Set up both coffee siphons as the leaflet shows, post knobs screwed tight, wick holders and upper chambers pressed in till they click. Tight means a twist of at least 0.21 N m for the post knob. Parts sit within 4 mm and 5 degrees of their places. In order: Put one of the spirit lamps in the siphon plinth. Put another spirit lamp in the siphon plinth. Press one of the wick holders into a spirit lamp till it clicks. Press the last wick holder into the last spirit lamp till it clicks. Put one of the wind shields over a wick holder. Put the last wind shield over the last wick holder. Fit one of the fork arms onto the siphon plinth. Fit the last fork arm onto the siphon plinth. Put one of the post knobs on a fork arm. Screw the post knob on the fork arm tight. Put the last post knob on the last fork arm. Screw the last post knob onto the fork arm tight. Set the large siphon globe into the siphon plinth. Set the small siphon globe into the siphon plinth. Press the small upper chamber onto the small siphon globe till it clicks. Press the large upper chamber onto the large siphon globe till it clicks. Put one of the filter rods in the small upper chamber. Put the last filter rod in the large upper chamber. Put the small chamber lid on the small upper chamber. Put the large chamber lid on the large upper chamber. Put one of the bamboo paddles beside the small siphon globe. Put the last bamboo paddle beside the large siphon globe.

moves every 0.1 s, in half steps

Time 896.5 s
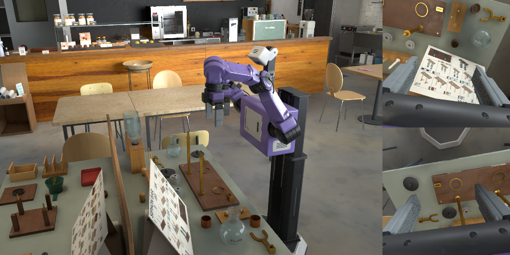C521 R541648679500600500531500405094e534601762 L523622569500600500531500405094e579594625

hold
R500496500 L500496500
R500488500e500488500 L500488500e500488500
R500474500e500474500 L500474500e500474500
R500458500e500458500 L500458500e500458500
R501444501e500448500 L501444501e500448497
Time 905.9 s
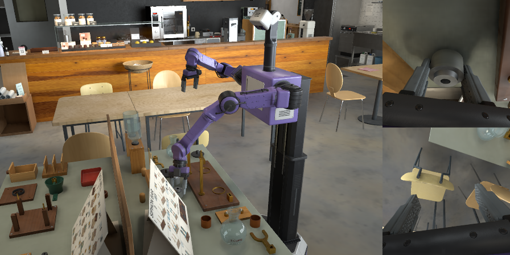C521 R495638764489599511429500429094e554618813 L481729607492592462597500477053e543618625

L506462503500502500500
L524448510500512500500e502422490
L546444522500524500500e506402486
L567452538500536500500e512394492
L578462556501544499500e516402502
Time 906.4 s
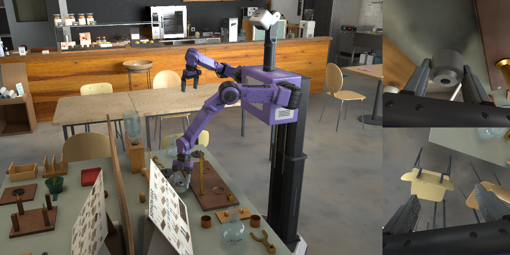C521 R495638764489599511429500429094e554618813 L486721609487592462595500468053e544604624

L580472570501548499500e517416512
L579478580501550499500e517432515
L571482589501550499500e515446513
L566486595501550499500e513460507
L557488600501550499500e510474496
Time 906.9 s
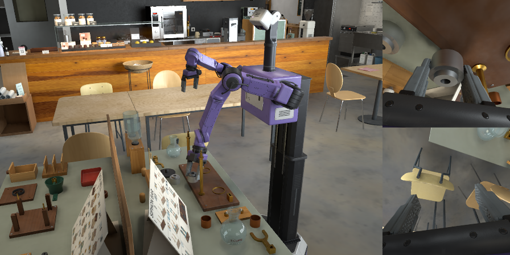C521 R495638764489599511429500429094e554618813 L500716625476592469579500439053e547590626

L550488604500552500500e505488485
L543488609500552500500e502498476
L538488610501552501500e498508474
L537488611503550500500e496512482
L536488610503550500500e495518483
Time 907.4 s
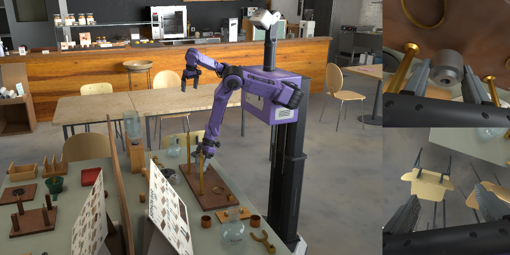C521 R495638764489599511429500429094e554618813 L509714645467592479553500415053e548589623

L536490604500548500500e494516497
L533490593500542500500e494518500
L524494566500530500500e496514501
L513496537
hold
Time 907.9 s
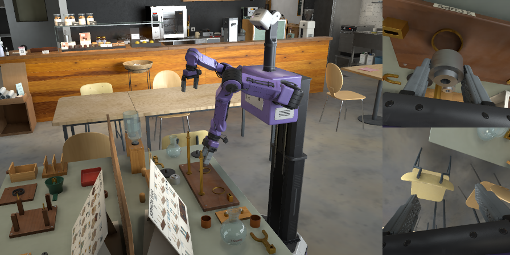C521 R495638764489599511429500429094e554618813 L515712662463592488530500405053e547592623

hold
hold
L500520500
L500538500e489544491
L500552500e486564483
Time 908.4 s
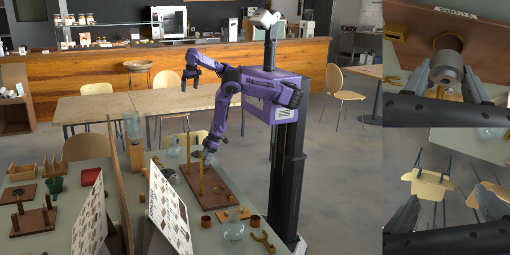C521 R495638764489599511429500429094e554618813 L515714662463592489529500404053e546594623

L499554499e488566484
L499548499e492550491
L501540499e494538500
L503526500
hold
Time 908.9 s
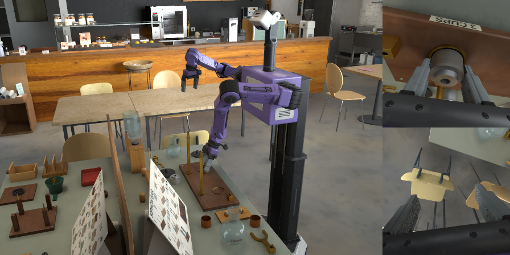C521 R495638764489599511429500429094e554618813 L515724662463592489529500404053e544604621

L500504500
hold
hold
L500502500500500500515
hold
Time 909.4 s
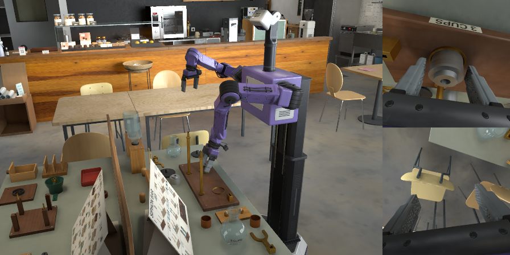C521 R495638764489599511429500429094e554618813 L515724662463592488529500404068e544605621

hold
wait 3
L499466499
L500432497
L497396491
L498388480501504499500e529406458
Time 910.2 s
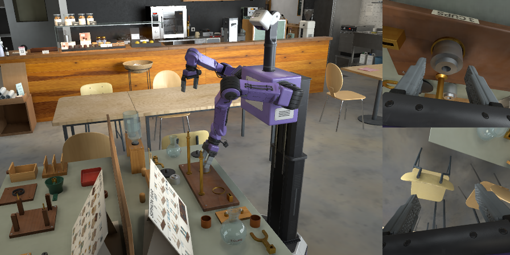C521 R494638764489599511429500429094e554618813 L515716662462592489529500404068e545598620

L491420447502512496500e531432431
L485466412503522492500e532464406
L476508385503528489500e531492396
L466528375502532487500e528508404
L448534384502534487500
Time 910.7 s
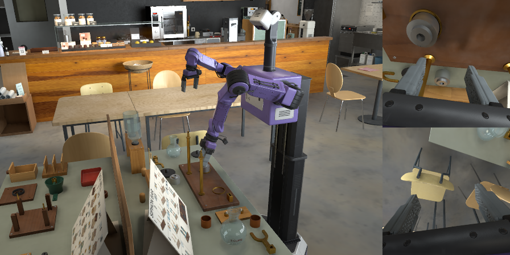C521 R495638764489599511429500429094e554618813 L511709646466594495516500401068e551590604

L426532402502534487500
L401524437500534489500e496540479
L379516472500534489500e488562490
L370510508499534487500e479586504
L371504529499534487500e477596516
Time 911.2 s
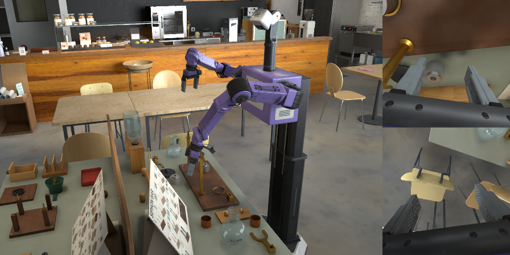C521 R495638764489599511429500429094e554618813 L492713634474597502494500400068e551599598

L387500538500532489500
L409498537500526492500
L440498527500518494500
hold
hold
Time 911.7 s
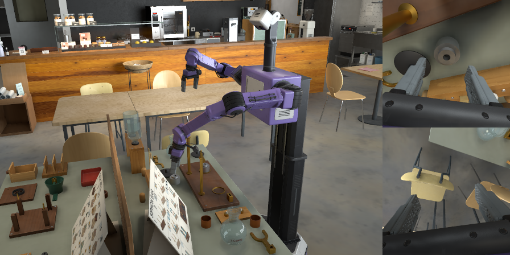C521 R495638764489599511429500429094e554618813 L475714640481598505478501402068e547613604

hold
hold
hold
L500524500499500501500
L500548500
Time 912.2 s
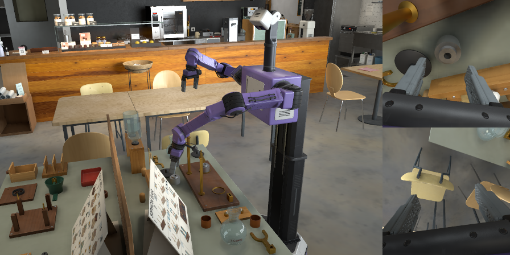C521 R495638764489599511429500429094e554618813 L475714640481598505478501403068e547614604

L501570499
L501574499499500501500
L501568499
L500556500
L500536500
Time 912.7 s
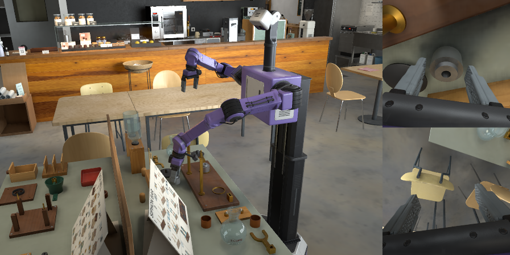C521 R495638764489599511429500429094e554618813 L475727640480598504477500403068e546623608

hold
hold
hold
hold
L500500500500500500460
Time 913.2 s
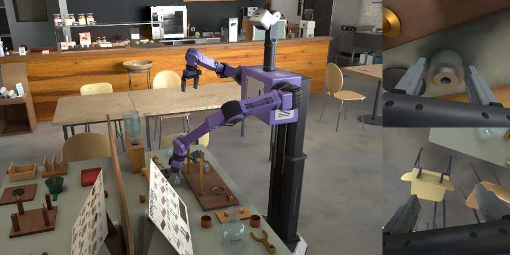C521 R495638764489599511429500429094e554618813 L475729640480598504478500403068e546625609

L500500500500500500460
L500500500500500500460
L500500500500500500490
L500500500500500500490
L500500500500500500490
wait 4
L501480499e499488490
L504460496e501472477
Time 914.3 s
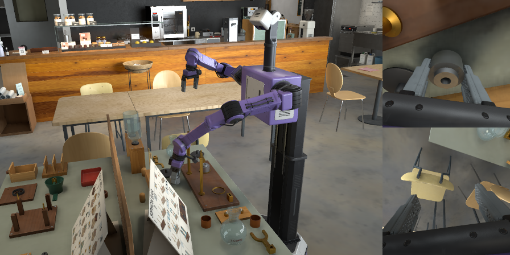C521 R495638764489599511429500429094e554618813 L475729640480598504478500403053e546625609

L518438475500496500500
L536428454500490500500
L569432439500484500500
L600440440500480497500
L627456459500478497500e535390447
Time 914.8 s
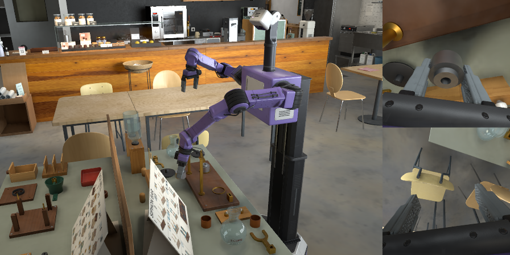C521 R495638764489599511429500429094e554618813 L486716632479598502485499401053e549609598

L643470482500476497500e532394472
L651484508500476497500e523404501
L654492525500476497500e512416524
L653496536500476497500e508434531
L652500538500476497500e506454524
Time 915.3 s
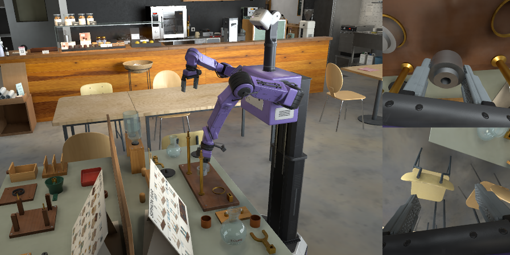C521 R495638764489599511429500429094e554618813 L514713634479598499501499400053e554590598

L652500532501476499500e508474506
L647500518501476499500e512492483
L618500476501478499500
L577498430501476499500
L525500390500476500500
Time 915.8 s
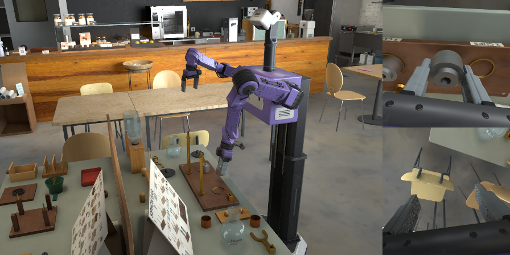C521 R495638764489599510429500429094e554618813 L537713631480598496517500401053e557587593

L486500372500476500500
L466500378500480500500
L462498396500484500500
L471498431
hold
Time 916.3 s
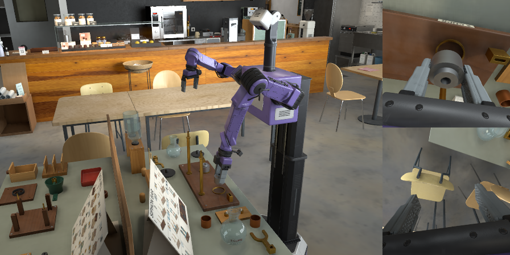C521 R495638764489599511429500429094e554618813 L532713611481598495528500404053e565584585

hold
L499500496500498500500
hold
hold
L501518499
L501538499
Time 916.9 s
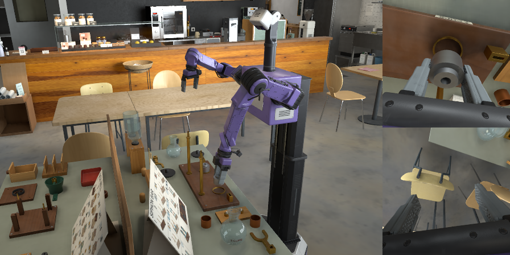C521 R495638764489599511429500429094e554618813 L531714610481598494529500404053e565584584

L501552499
L499552499
L500546497
L501538499
L501524499
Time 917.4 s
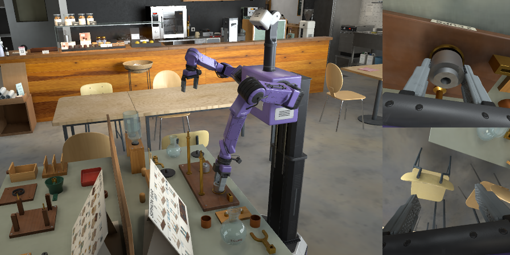C521 R495638764489599511429500429094e554618813 L531723610481598494529500404053e562594582

hold
L500504500
hold
hold
L500502500500500500515
hold
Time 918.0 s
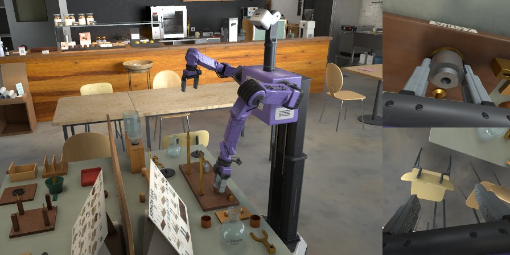C521 R495638764489599511429500429094e554618813 L532724610481598494529500404061e562595582

hold
hold
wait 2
L500468500
L500434500e512430522
L500398500e526394530
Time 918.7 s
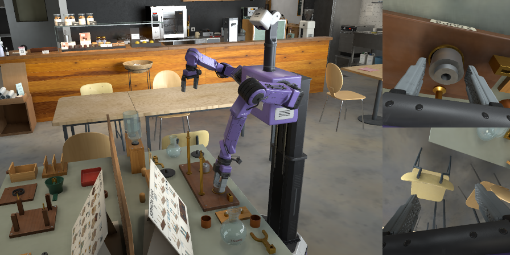C521 R495638764489599511429500429094e554618813 L531721610481598494529500404068e563592582

L502386490e536380538
L507408458500500494500e542398529
L512444420502500490500e539430512
L511476387503500486500e547470474
L512494370505500485500e564506434
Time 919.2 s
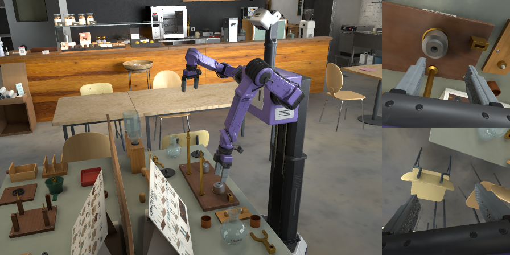C521 R495638764489599510429500429094e554618813 L533705600484599495529499404068e571575586

L513504363505500485500e580534404
L517510365505500485486e587552400
L520520368506500483500e580562410
L521532375505500485484e561570428
L517538390505500485500
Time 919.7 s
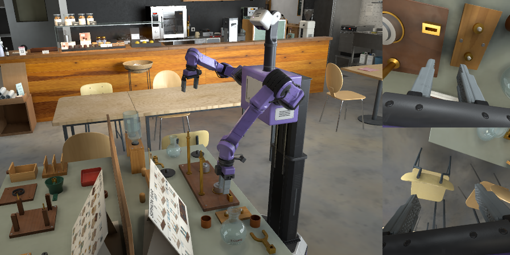C521 R495638764489599510429500429094e554618813 L536708574495600498529500404038e586584568

L514540410503500489500
L510528441
hold
L503506489499500499500
hold
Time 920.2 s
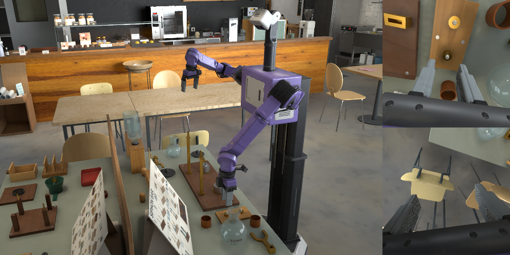C521 R495638764489599511429500429094e554618813 L538713562500600500529500404038e589591563

hold
hold
L500524497
L500550497
L500570497
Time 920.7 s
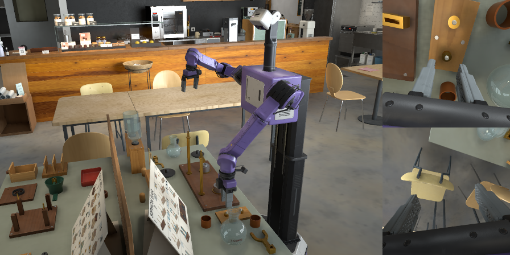C521 R495638764489599511429500429094e554618813 L538716562500600500529500404038e587593564

L499576499
L500568497e477552499
L500556500e483544500
L500536500e493530498
Le494518500
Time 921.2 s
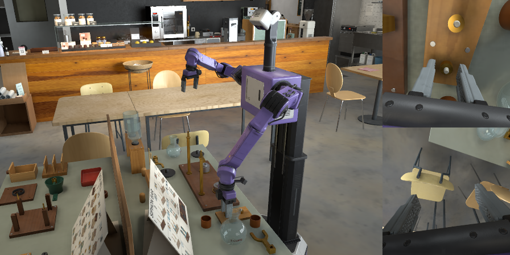C521 R495638764489599511429500429094e554618813 L537728562500600500529500404038e582602564

hold
hold
hold
L500500500500500500462
hold
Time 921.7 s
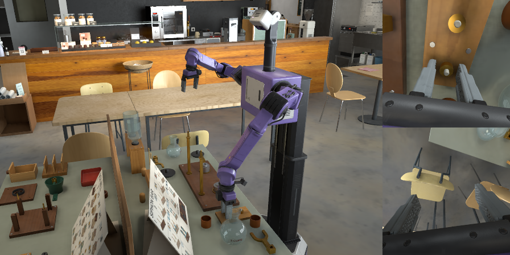C521 R495638764489599511429500429094e554618813 L537729562500600500529500404022e582603564

hold
hold
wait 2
L503482500
L503464503
L501444518
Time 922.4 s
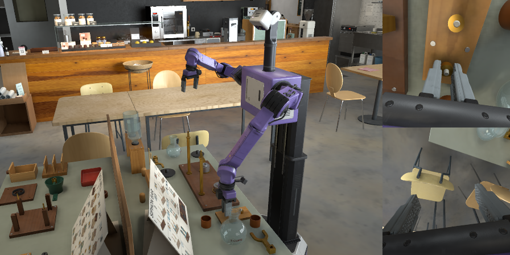C521 R495638764489599511429500429094e554618813 L537726562500600500529500404020e583602564

L502436540
L501436576
L502442606
L501450629501500499500e458432551
L502454639e450436561
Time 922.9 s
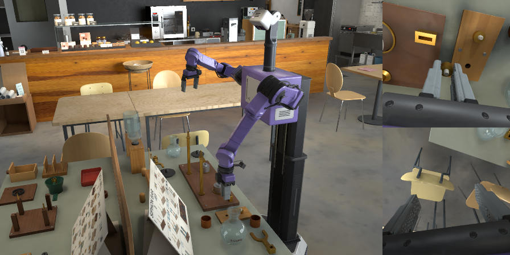C521 R495638764489599511429500429094e554618813 L537715579500600499529499404020e580589569

L498458643e446444571
L494464644e439448583
L487470645e437460588
L478476645e437470590
L471482646e438482592
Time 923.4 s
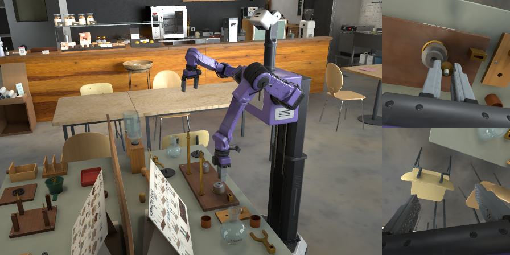C521 R495638764489599511429500429094e554618813 L535708607500600500529500404020e568579585

L464488645e440492593
L460494643e443506591
L454496643e447512589
L453498642e451518588
L451498643e455522587
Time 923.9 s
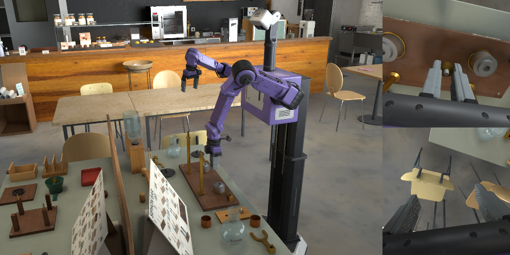C521 R495638764489599511429500429094e554618813 L526707635500600499529499404020e556579603

L451500643501502501500e461528584
L453500639e465532583
L457500626e471532574
L465498605e479528562
L477498572
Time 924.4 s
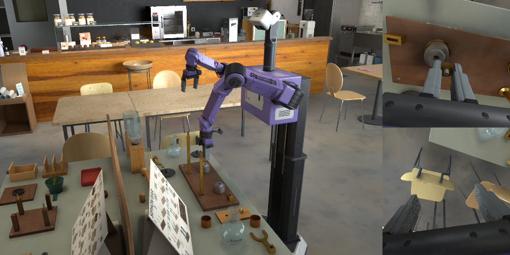C521 R495638764489599511429500429094e554618813 L518707660500600500529500404020e550585619

hold
hold
hold
hold
hold
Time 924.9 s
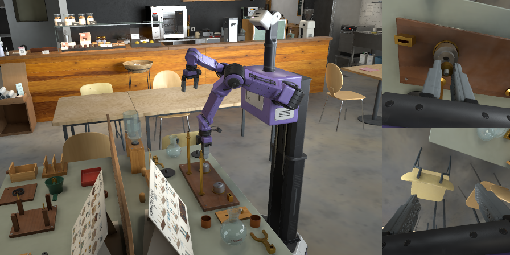C521 R495638764489599511429500429094e554618813 L517707663500600500529500404020e549586622

L497516500
L494532497
L494542497
L494540497
L496536498
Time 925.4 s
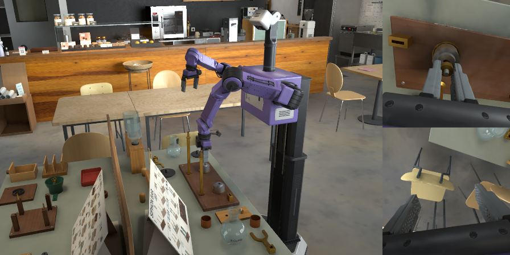C521 R495638764489599511429500429094e554618813 L516713662500600500529500404020e547590623

L497530500
L500520500
hold
hold
hold
L500512500
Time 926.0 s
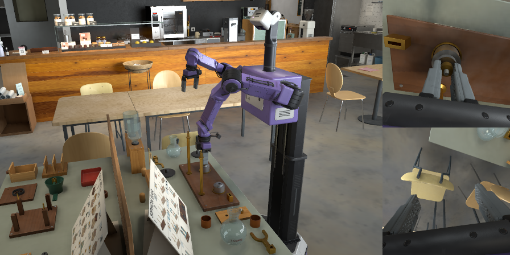C521 R495638764489599511429500429094e554618813 L515715663500600500529500404020e546592624

L500518500
L500526500
L500528500
L500524500
hold
